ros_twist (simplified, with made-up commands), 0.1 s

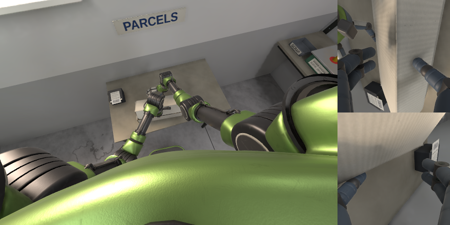R 601 15 921, 2 72 -69, 2 69 72, 88, tips 0 -53 146, 12 52 147, -12 52 147. L 461 -12 984, 54 -8 -84, -83 12 -55, 58, tips 0 39 145, 12 -36 147, -12 -36 147. Base. Head -12 69. Camera 88 -12 1814, 35 -7 -93, -20 -98 0

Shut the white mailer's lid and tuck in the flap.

right_twist: {linear: {x: 0.000, y: 0.000, z: 0.000}, angular: {x: 0.00, y: 0.00, z: 0.00}}
right_gripper: {position: 0.087}
right_thumb: {thumb_x: 0.000, thumb_y: 0.000, thumb_z: 0.000}
right_index: {index_x: 0.000, index_y: 0.000, index_z: 0.000}
right_middle: {middle_x: 0.000, middle_y: 0.000, middle_z: 0.000}
left_twist: {linear: {x: 0.006, y: 0.002, z: -0.013}, angular: {x: -0.04, y: -0.14, z: -0.04}}
left_gripper: {position: 0.056}
left_thumb: {thumb_x: 0.000, thumb_y: 0.000, thumb_z: 0.000}
left_index: {index_x: 0.000, index_y: 0.000, index_z: 0.000}
left_middle: {middle_x: 0.000, middle_y: 0.000, middle_z: 0.000}
cmd_vel: {linear: {x: 0.000, y: 0.000}, angular: {z: 0.00}}
head: {pan: 0.00, tilt: 0.00}
